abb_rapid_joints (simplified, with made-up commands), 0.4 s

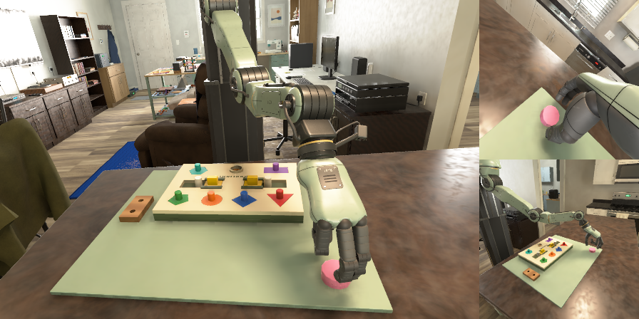R joints -23 51 49 -7 -63 12, 822 306 66, -1 0 -100, 98 21 -1, 67, tips 19 13 149, 31 99 150, 8 99 150, -13 48 80. Torso joints 703. Base. Camera 1224 211 426, -90 -14 -41, -12 99 -7
MoveAbsJ [-22.7,50.6,48.6,-7.1,-63.5,11.7], v10, fine, tool0;
g_MoveTo 66.9;
Set_thumb [19.2,13.0,148.6];
Set_index [30.5,99.2,149.8];
Set_middle [7.8,98.9,149.7];
Set_ring [-13.2,48.1,79.5];
Set_torso [703.2];
Set_base [0.0,0.0,0.0];

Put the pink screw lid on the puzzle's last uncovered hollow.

MoveAbsJ [-22.6,50.8,45.9,-7.0,-60.5,11.5], v30, fine, tool0;
g_MoveTo 67.4;
Set_thumb [19.3,12.5,148.6];
Set_index [30.4,98.6,149.9];
Set_middle [7.7,98.7,149.8];
Set_ring [-13.2,48.1,79.6];
